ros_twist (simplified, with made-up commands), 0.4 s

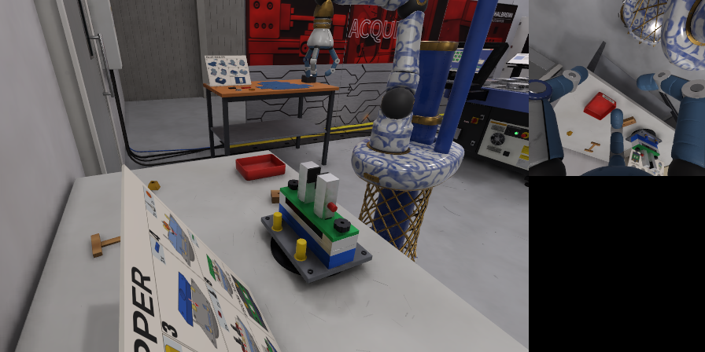R 247 -230 288, 0 0 -100, 12 99 0, 63, tips 0 -48 147, 30 17 137, -30 17 137. Base. Camera 1103 450 394, -60 -67 -44, -75 66 2

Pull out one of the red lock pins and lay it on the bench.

twist: {linear: {x: 0.000, y: 0.000, z: 0.000}, angular: {x: 0.00, y: 0.00, z: 0.00}}
gripper: {position: 0.034}
thumb: {thumb_x: 0.000, thumb_y: 0.044, thumb_z: -0.034}
index: {index_x: -0.018, index_y: -0.012, index_z: 0.001}
middle: {middle_x: 0.018, middle_y: -0.012, middle_z: 0.001}
cmd_vel: {linear: {x: 0.154, y: 0.029}, angular: {z: 0.000}}
